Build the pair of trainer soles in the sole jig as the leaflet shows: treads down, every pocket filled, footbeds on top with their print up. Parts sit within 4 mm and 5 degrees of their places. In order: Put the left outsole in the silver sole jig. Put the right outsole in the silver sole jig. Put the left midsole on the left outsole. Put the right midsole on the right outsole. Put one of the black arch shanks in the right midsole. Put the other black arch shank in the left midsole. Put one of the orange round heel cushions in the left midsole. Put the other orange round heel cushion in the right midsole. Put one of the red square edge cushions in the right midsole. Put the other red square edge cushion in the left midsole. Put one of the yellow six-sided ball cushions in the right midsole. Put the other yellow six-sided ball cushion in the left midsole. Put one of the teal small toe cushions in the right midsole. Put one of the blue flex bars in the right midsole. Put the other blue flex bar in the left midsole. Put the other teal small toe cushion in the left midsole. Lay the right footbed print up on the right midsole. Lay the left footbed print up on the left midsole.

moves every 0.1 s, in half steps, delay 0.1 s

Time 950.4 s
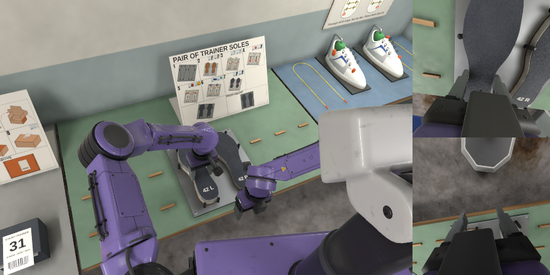C552 R543725346500600500408500461068e617632355 L505731384500600500592500539056e452628338

L495506498501500502500
L495510498
L497514499
L500518500
L500518500
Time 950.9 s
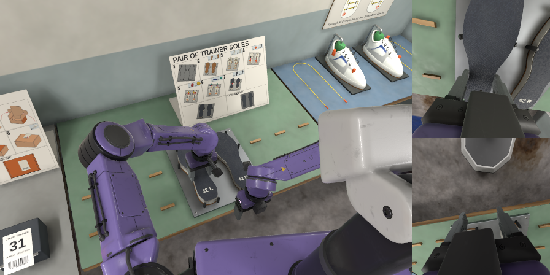C552 R543725346500600500408500461068e617632355 L504732383500600500592501539056e452629338

L500516500
L500512500500500500512
hold
hold
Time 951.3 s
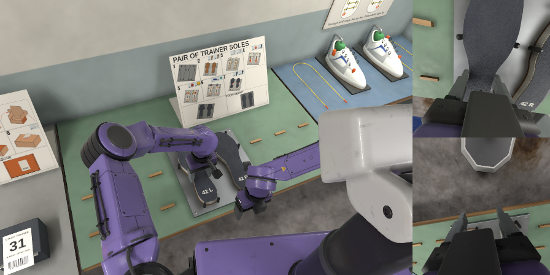C552 R543725346500600500408500461068e617632355 L504735383499600500592501539058e453630339

hold
hold
hold
R500500500500500500526 L500486500
L499470498
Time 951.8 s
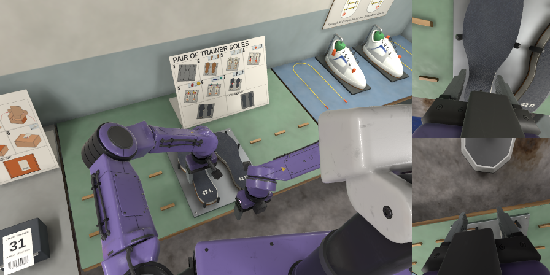C552 R543725346500600500408500461071e617632355 L504735383499600500592501539068e453630339

L493440499e482468488
L486416497e469454478
L466406497
L443412493500500500526
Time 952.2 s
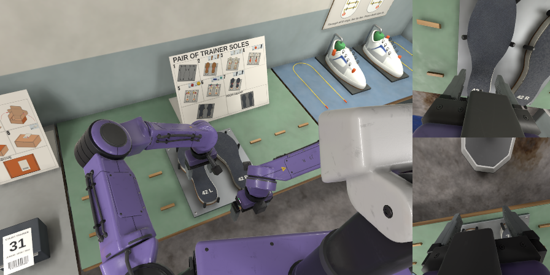C552 R543725347500600500408500461094e617632355 L503726383499600500592501539068e451626337

L414434491
L390460490e418482443
L369480487e410498436
L356492487e408510430
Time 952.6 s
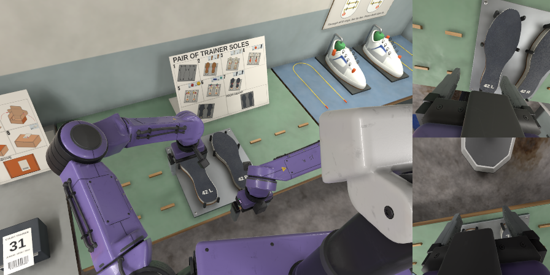C552 R543725346500600500408500461094e617632355 L493717382499600500592500539094e442620331

L355498485
L362500486
L391500487
L422500489
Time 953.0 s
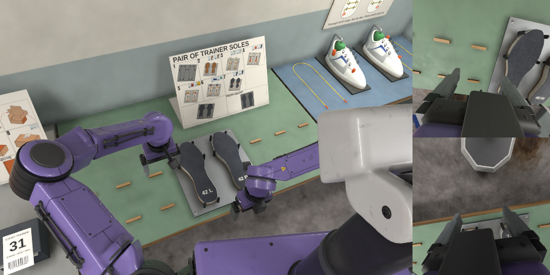C552 R543725346500600500408500461094e617632355 L469716380500600500592500539094e429621320

L455500495500500500500
hold
L491500499
hold
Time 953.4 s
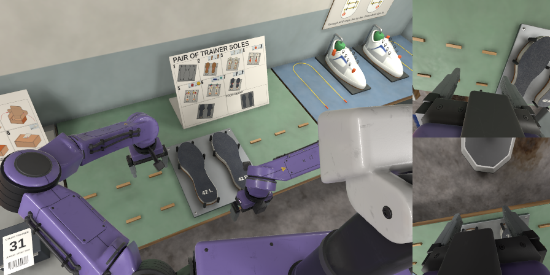C552 R543725346500600500408500461094e617632355 L461716379500600500592500539094e424622315

hold
hold
hold
hold
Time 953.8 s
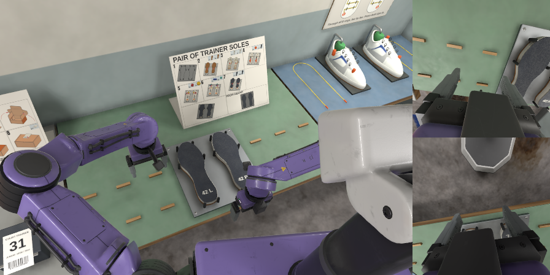C552 R543725346500600500408500461094e617632355 L461716379500600500592500539094e424622314

hold
hold
hold
hold
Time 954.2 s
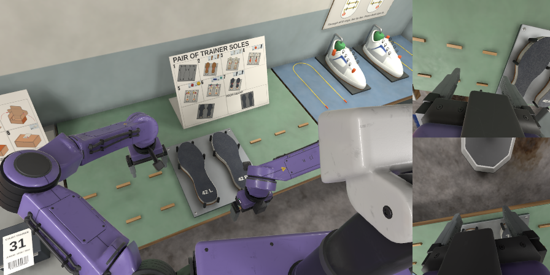C552 R543725346500600500408500461094e617632355 L461716379500600500592500539094e424622314

done
